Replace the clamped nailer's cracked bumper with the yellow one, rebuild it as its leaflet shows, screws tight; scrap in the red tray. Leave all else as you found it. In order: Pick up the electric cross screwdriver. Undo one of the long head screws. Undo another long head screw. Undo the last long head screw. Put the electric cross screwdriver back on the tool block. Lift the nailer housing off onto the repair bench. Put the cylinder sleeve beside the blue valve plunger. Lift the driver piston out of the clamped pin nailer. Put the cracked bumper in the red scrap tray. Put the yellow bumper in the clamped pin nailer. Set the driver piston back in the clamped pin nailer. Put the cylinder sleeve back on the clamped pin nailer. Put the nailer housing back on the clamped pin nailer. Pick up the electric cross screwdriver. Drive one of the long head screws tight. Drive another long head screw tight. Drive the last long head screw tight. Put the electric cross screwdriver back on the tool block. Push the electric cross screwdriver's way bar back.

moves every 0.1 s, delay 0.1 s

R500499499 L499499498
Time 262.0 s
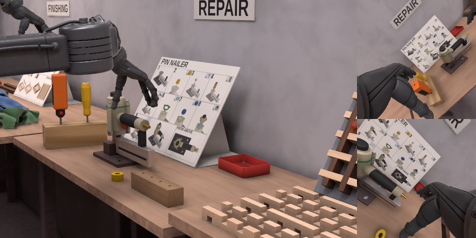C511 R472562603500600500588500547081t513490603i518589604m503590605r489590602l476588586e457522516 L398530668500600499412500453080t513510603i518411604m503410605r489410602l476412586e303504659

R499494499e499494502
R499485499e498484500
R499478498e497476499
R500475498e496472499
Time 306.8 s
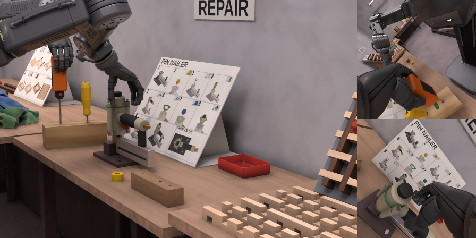C511 R463567642504600492582501558052t513507605i518572606m503572605r490572602l477573592e461501561 L409549688499600501464499593035t509486604i518438605m504437605r490436603l477443592e332513727

L499529499e499509502
L499527499e501506501
L499520498
L499513498
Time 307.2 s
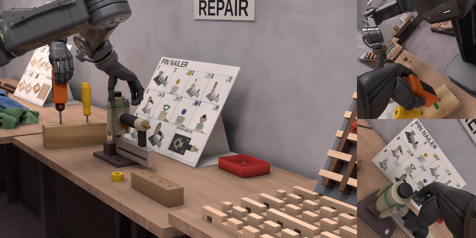C511 R463567642504600492582501558052t513507605i518572606m503572605r490572602l477573592e461501561 L409558689499600501464499593035t509486604i518438605m504437605r490436603l477443592e331516727

L499506499
hold
hold
hold
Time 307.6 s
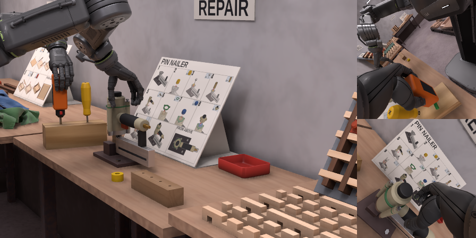C511 R463567642504600492582501558052t513507605i518572606m503572605r490572602l477573592e461501561 L409562688499600501464499593035t509486604i518438605m504437605r490436603l477443592e331516727

R500507499 L500499498
R500515499 Lt507456480
R500522499
R500524499
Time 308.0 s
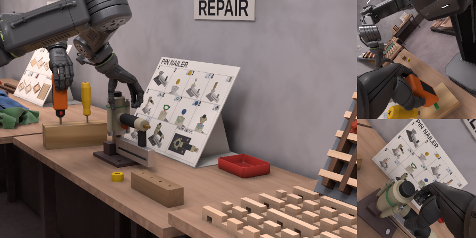C511 R463570642504600492582501558052t513507605i518572606m503572605r490572602l477573592e461502561 L409562688500600501464499593035t509486604i518438605m504437605r490436603l477443592e331516727

R499522499 L499499499
R499516499
R499509499
hold
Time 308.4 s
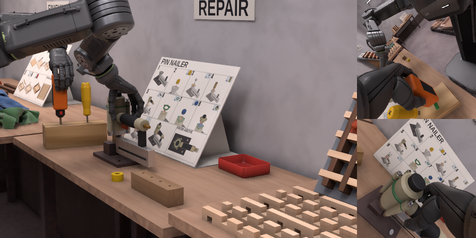C511 R463577642504600492582501558052t513507605i518572606m503572605r490572602l477573592e462506563 L409562688499600501464499593035t509486604i518438605m504437605r490436603l477443592e331516727

hold
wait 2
Rt500505500i500496500m500494500r500495500l500494500
Rt500511500i500490500m500489500r500489500l500488500
Rt500511500i500489500m500488500r500488500l500488500
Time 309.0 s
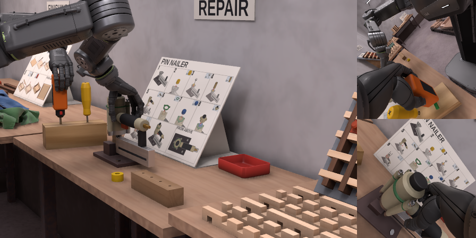C511 R463578642504600492582501558051t513507605i518571606m503571605r490571602l477572592e463506563 L409562688499600501464499593035t509486604i518438605m504437605r490436603l477443592e331516727

Rt500511500i500488500m500488500r500488500l500488500
Rt500511500i500493500m500495500r500490500l500495500
Rt500506500i500493500m500497500r500495500l500495500
Rt501508498i500494499m500496499r500498499l500496500
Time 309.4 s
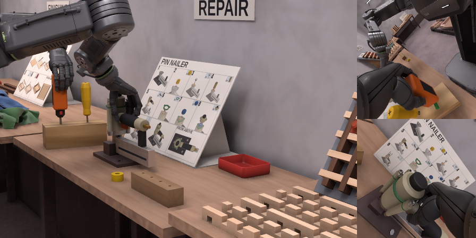C511 R463578642504600492582501558027t513518605i518559606m503558606r489557603l477557592e463506563 L409562688499600501464499593035t509486604i518438605m504437605r490436603l477443592e331516727

Rt502525491i499485495m500491497r500495498
Rt505540480i499477490m500487494r501494498
Rt505543477i499476489m501487494
Rt505544476i499474489m501485494l500498500
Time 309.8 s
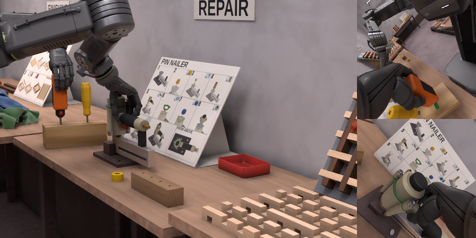C511 R463578642504600492582501558024t513520605i517557606m503557605r489556602l476554592e463507563 L409562688499600501464499593035t509486604i518438605m504437605r490436603l477443592e331516727

Rr500494498l500497500
R500499499t504542476
Rt503540479i496476490m500486495r500495499
Rt502537483i495479492m500487496
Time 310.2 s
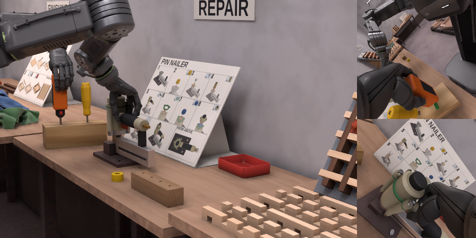C511 R463578642504600492582501558023t514520605i522556606m504557605r490556602l476551592e463507563 L409562688499600501464499593035t509486604i518438605m504437605r490436603l477443592e331516727

Rt501534485i494480493m500488496r500496499
R499497499t501531488i495482494m501489496 L500500499t504464488i499520494m500513496r500506499
R500488499t501528489i497483494m501490496e498492498 L500499499t501487498i500507499m500504499r500502500
R500477499t501527490e496486496 L500498499t500501500i500499500m500499500r500499500l500499500
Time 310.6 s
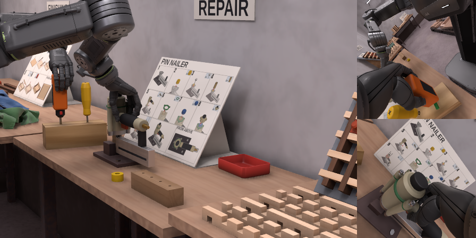C511 R463578642504600492582501558024t513520605i518557606m503557606r489556602l476551592e463507563 L409562688500600501464499593036t509486604i517438605m504437605r489436603l477443592e331516727

R500464499t501526491i499484495r501497499e494480493 L499497499t500501500r500498500l500498500
R499455499m500491497e492478491 Lt500501500i500498500m500498500r500498500l500497500
R498450499t501528490i499483495m500490497e490474491 L498496499t500501499i500498500m500498500r500497500l500497500
R498450499t501529489i499483494e486468493 L499494499t501504499i500494500m500494500r500495500l500493500
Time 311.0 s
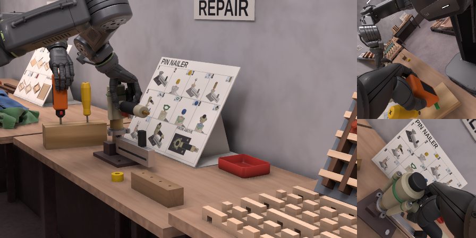C511 R464567642504600493582501558024t513520605i518557606m503557606r490556602l476551592e461501561 L409562688499600501464499593041t509489604i518436606m504435605r489434603l477441592e331516727

R499455499t501530488i499482494m501490496e486470494 L499489499t502508500i500490500m500490500r500490500l500485500
R499463499e489477495 L499483499t502510501i500487500m500486500r500487500l500483499
R500469499t501530489e492485495 L499474499t502507501i500491500m500491500r500491499
R503474499e495491495 L500468499t501503500i500497499m500497499r500497499
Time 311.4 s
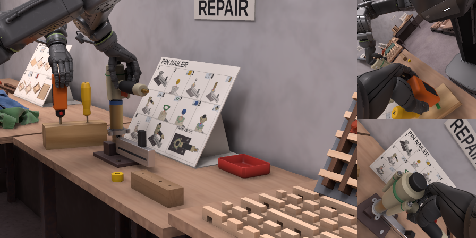C511 R463554642504600492582501558024t513520605i518557606m504557606r490556602l476551592e457492559 L409558689500600501464499593061t511498604i518424606m504423606r489423603l476425592e331515727

R514483498501500500500e499499492 L500467498t501500500m500502500r500502499l500498499
R527493496e503506490 L500470498t501499500i500501500r500502500
R542508491502500501500 L501474497500499500500
R552521486503500502500 L505479495500497500500
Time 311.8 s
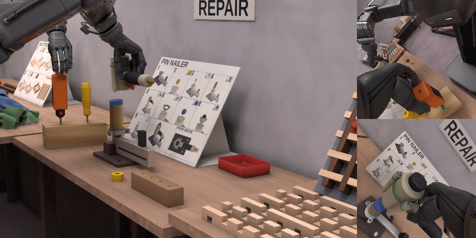C511 R468549642504600493582501558024t513520605i518557606m504557606r490556602l476551592e456491557 L409548688500600501464499593062t512499604i518423605m504423606r489423602l477424591e331512727

R555532479504500502500 L514485488500491500500
R554539473504500502500 L524490480500486500500
R549543467504500502500 L531495475500480499500
R544545463505500502500 L534499473500477499500
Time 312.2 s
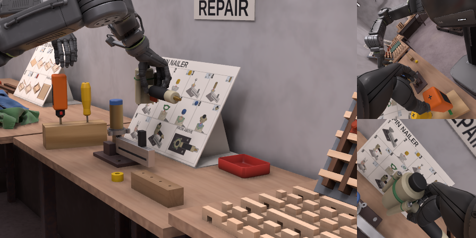C511 R486559636501600497581501558024t513520605i518557606m504557606r490556602l476551592e459500549 L414543685499600501455498589062t513498604i518423606m504424606r489423602l477424591e334509726

R538546460505500502500 L534501473500475499500e525483493
R533546458505500502500 L533502474500475499500e525480491
R527545458504500502500 L532503475500474499500e525478489
R521542459503500502500 L530505476499474498500e525478487
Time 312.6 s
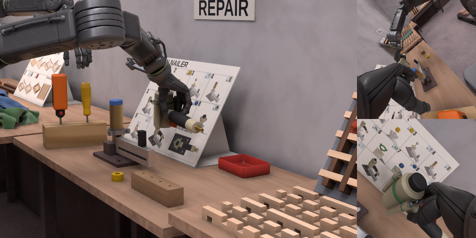C511 R498574623498600502581500558024t513520605i518557606m504557606r490556602l476551592e460511539 L425544676499600501432498574062t513498604i518424606m504424606r489423602l477424591e342504724

R516538463503500501500 L529506477499474498500
R511535467502500501500 L528506478500474498500
R507532473502500501500 L528506478500474499500
R504530478 L528507478500474499500
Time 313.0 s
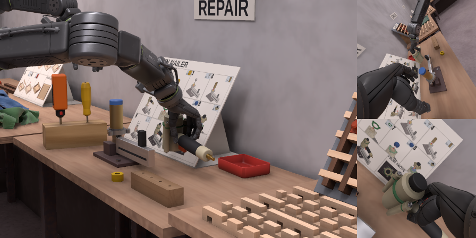C511 R504588611496600505581500558024t513520605i518556606m504557606r490556602l476551592e458519530 L435546669499600501414499551062t513498604i518424606m504424606r489423602l477424591e350496719

R502526486 L528509478500475498500
R500523493 L528509478500475498500e535474469
R499517497 L527510479500477498500e535477467
R499512500 L526510480500478499500e535481466
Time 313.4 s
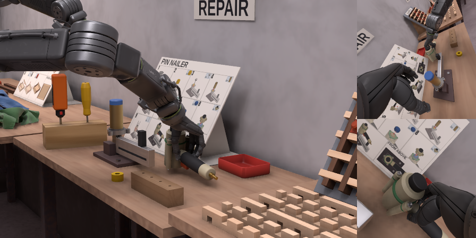C511 R505597607496600506581500558024t513520605i518556606m504557606r490556602l476551592e457523528 L444549661499600501403499525062t513498604i518424606m504424606r489423602l477424591e360488711

R498506500 L525512481500480499500e534488468
L523512483500482499500e533493470
L520514484500484499500
L517516487500486499500
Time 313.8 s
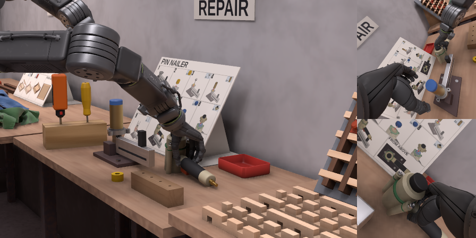C511 R505600607496600506581500558024t513520605i518556606m504557606r490556602l476551592e458524528 L453552655499600500400499504062t513498604i518424606m504424606r489423602l477424591e371483700

L513518490500488499500
L508519493500491499500e519510491
L504516496e514513499
L500512499e509515505
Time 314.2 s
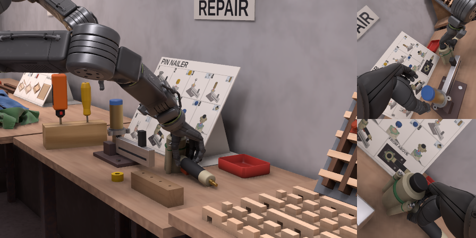C511 R505600607496600506581500558024t513520605i518556606m504557606r490556602l476551592e458524528 L457558652499600500400499491062t513498604i518424606m504424606r489423602l477424591e379484694

L499507500
hold
hold
hold
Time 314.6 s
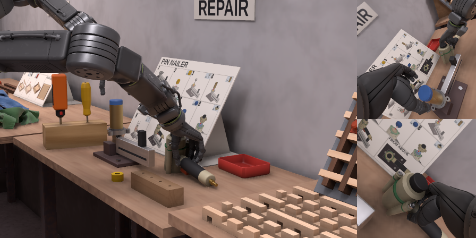C511 R505600607496600506581500558024t513520605i518556606m504557606r490556602l476551592e458524528 L458561651500600500401500489062t513498604i518424606m504424606r489423602l477424591e381487695

hold
hold
L497500501
R498497502 L497500502
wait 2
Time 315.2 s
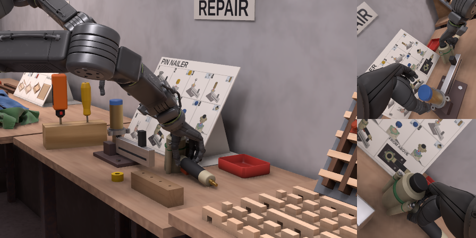C511 R505600607496600506581500558024t513520605i518556606m504557606r490556602l476551592e458524528 L457561652500600500401500490062t513498604i518424606m504424606r489423602l477424591e381487695

hold
hold
L497507500t500497500i500502500m500503500r500503500l500502500
L495517500t500495500i500504500m500505500r500505500
